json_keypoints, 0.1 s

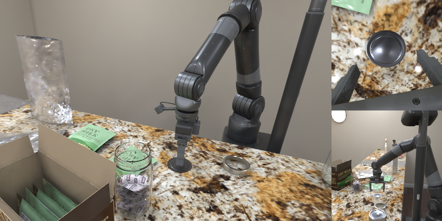R 256 459 52, 0 0 -100, 13 -99 0, 100. Camera 140 1046 453, 27 -88 -40, -95 -32 6
{"arm": {"points": [255.4, 458.6, 171.9, 247.8, 518.3, 51.9, 263.7, 399.0, 51.8]}}

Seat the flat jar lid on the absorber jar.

{"arm": {"points": [255.8, 459.1, 167.6, 248.2, 518.7, 47.5, 264.0, 399.4, 47.6]}}
